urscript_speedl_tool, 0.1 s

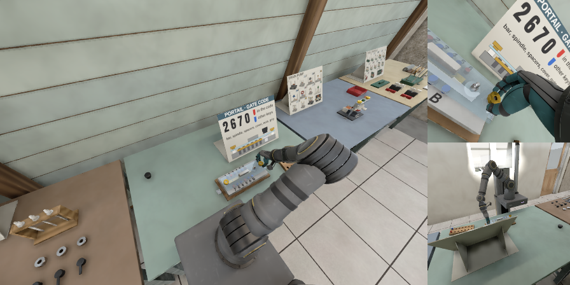R 261 690 480, -2 100 -2, -42 1 91, 25, tips 13 20 105, 20 58 105, 5 58 105. Base. Camera 763, 0 74 68, 100 0 0

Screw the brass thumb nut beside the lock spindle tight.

speedl(in_tool([0.000, 0.000, 0.000, -0.01, 0.00, 0.53]), a=5)
rq_move(227)
set_thumb([0.000, -0.022, 0.000])
set_index([0.000, -0.012, 0.000])
set_middle([0.000, -0.012, 0.000])
set_base([0.000, 0.000, 0.00])
